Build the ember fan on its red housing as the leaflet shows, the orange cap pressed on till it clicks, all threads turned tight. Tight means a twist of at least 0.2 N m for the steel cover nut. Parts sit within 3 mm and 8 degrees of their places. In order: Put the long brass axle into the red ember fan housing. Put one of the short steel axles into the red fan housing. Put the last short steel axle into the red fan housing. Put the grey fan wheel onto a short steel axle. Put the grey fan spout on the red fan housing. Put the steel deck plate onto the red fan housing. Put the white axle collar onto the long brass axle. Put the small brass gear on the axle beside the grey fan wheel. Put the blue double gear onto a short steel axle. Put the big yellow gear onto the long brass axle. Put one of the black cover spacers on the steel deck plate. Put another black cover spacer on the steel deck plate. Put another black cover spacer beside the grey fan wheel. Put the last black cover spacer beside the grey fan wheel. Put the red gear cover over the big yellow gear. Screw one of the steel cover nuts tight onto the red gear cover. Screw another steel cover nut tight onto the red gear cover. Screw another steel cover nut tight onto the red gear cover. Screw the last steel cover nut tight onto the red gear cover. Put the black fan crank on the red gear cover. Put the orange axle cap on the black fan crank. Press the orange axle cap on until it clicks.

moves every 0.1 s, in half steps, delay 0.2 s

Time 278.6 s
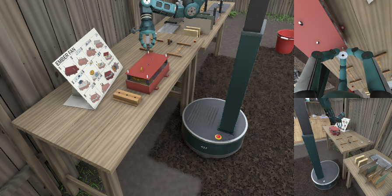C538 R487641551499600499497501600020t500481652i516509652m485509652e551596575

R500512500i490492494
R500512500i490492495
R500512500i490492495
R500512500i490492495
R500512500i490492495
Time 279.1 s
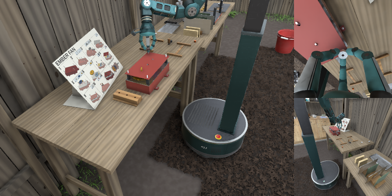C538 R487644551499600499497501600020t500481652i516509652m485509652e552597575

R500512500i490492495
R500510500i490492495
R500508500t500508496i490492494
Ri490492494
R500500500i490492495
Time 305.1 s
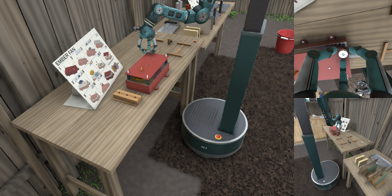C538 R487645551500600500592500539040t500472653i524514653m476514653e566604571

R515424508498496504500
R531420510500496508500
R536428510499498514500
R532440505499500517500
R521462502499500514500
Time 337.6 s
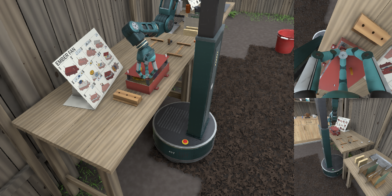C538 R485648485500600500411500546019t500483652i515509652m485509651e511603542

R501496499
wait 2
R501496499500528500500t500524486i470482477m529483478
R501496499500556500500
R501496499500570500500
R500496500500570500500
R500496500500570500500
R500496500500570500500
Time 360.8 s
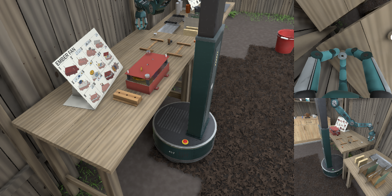C538 R472668701500600500503500400020t500481652i514508652m483510652e504605625

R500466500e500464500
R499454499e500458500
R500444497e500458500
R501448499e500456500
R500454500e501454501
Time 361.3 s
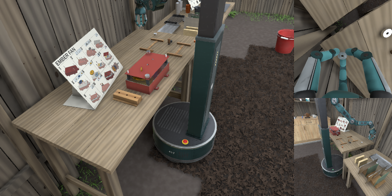C538 R472658701500600501503501400020t500481652i514508652m483510652e504597625

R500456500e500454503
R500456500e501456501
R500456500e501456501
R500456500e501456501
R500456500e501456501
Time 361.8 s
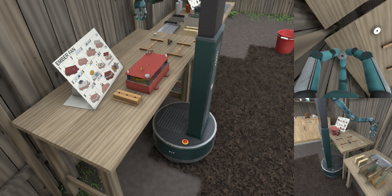C538 R472646701500600501503500400020t500481652i514508652m483510652e504585625

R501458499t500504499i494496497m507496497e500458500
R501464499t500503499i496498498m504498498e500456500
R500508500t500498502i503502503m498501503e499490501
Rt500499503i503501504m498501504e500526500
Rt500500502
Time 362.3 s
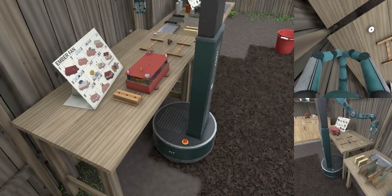C538 R472638701500600501503501400005t500486650i507504649m490506649e504575625

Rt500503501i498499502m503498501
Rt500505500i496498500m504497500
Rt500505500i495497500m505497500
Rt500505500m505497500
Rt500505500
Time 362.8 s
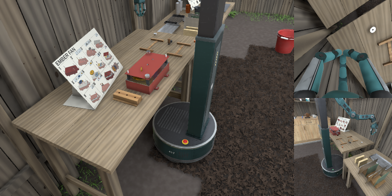C538 R472640701500600501503501400002t500489652i507504653m492505653e504579625

Rt500503500i499500499m502499499
R500496500t500495500i505503499m495503499
R500490500t500489499i510506498m491505498
R500488500t500484499i514508499m486508499
R500488500t500484500i515509500m485508500
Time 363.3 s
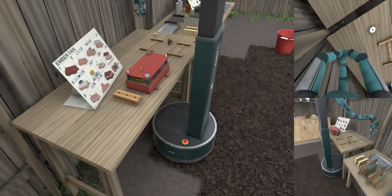C538 R472639701500600500503500400009t500487653i510506652m489506653e504579625

R500490500t500490500
hold
hold
hold
hold
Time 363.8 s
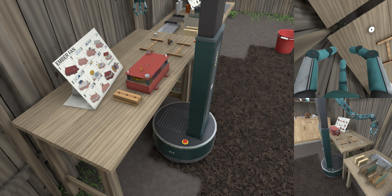C538 R472637701500600500503500400041t500471653i525515652m475514653e504579625

hold
hold
R501500499
R506506495
R516516488500502500500
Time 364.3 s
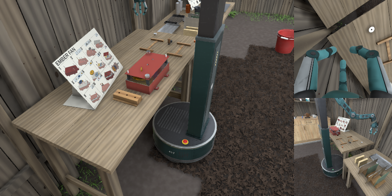C538 R472637701500600501503501400042t500471653i525515652m475515653e504579625

R529528478
R542538469500504500500
R555552457499506501500
R567560449500506500500
R571564445500506500500
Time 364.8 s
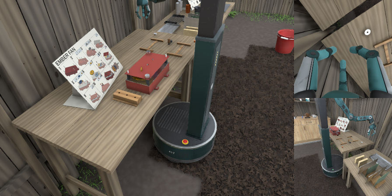C538 R481645694500600500500500400042t500471653i525515652m475515653e510588617

R568560444500506500500
R561552451499506499500
R550544459499504499500
R534530471
R522520482500502500500
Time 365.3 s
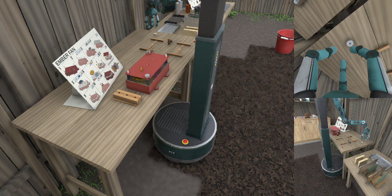C538 R498660681500600500495500400042t500471653i525515652m475515653e521599602

R512508492
R503502497
hold
hold
hold
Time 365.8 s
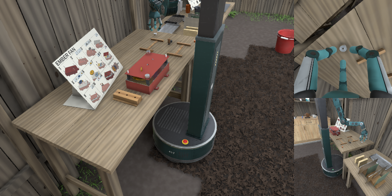C538 R501663678500600500494500400042t500471653i525515652m475515653e523600599

R499510499
R499522499
R499534499
R500542500
R500540500
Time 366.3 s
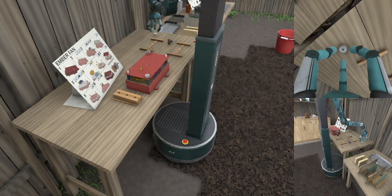C538 R500667678500600500494500400042t500471653i525515652m475515653e523600600

R500528500
R500512500
hold
hold
Rt500503500i498499500m503498500
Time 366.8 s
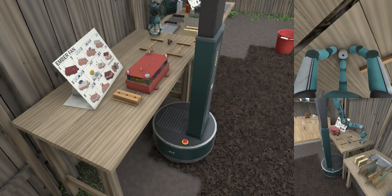C538 R500673678500600500494500400042t500471653i525515652m475515653e522600601

Rt500505500i496498500m505497500
Rt500505500i496498500
Rt500505500i496497500m505497500
Rt500505500i496497500m505497500
Rt500505500i496497500m505497500
Rt500505500i496497500m505497500
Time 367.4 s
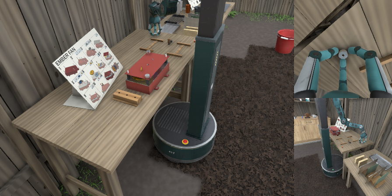C538 R500673678500600500494500400028t500479653i520512653m481511653e522600601

Rt500505500i496497500m505497500
Rt500501499i499499499m502499499
Rt500505497i493496496m507496496
Rt500510495i488493493m513493492
Rt500513494i485491492m516491491
hold
